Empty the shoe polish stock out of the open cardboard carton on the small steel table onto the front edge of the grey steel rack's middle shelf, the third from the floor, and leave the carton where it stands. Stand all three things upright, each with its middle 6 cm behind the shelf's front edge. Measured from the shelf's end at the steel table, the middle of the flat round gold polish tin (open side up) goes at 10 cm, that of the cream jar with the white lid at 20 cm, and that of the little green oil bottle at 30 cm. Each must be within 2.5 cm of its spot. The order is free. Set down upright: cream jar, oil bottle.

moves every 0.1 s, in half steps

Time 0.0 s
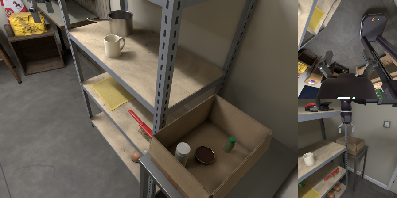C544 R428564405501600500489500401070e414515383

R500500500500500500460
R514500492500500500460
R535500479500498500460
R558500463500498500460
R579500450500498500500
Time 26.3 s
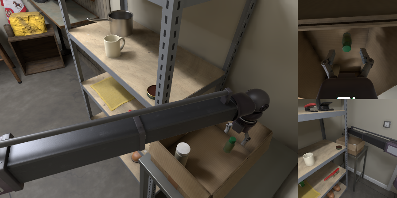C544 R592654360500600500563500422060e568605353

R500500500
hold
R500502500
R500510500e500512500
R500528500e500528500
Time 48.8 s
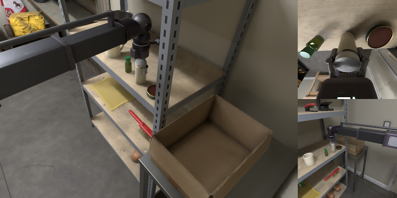C544 R502624425500600500563500422047e483575408

hold
R500500500500500500523
hold
hold
hold
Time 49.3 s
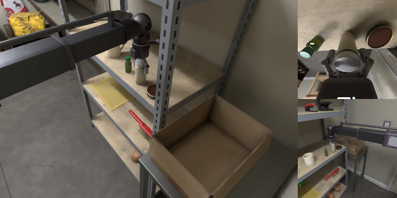C544 R502624425500600500563500422066e483575408

hold
hold
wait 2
R482502484
R459502465
R435500447
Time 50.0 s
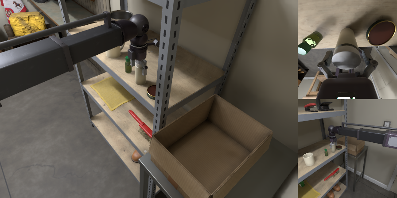C544 R498624422500600500563500422070e479575405

R422498437
R422498437
R431498444
R445500458
R461502469
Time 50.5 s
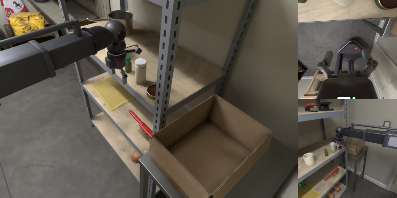C544 R479624407500600500563500422070e461575389

R480500484
R493500494
R500500500
hold
hold
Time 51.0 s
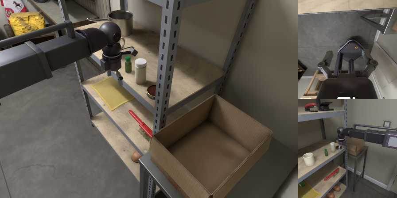C544 R476624404500600500563500422070e458575387

hold
hold
hold
hold
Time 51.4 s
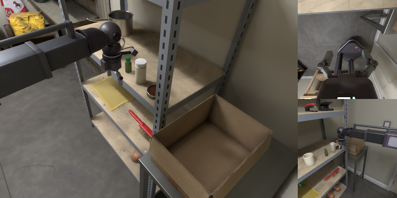C544 R476624404500600500563500422070e458575387

hold
hold
hold
hold
hold
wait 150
done
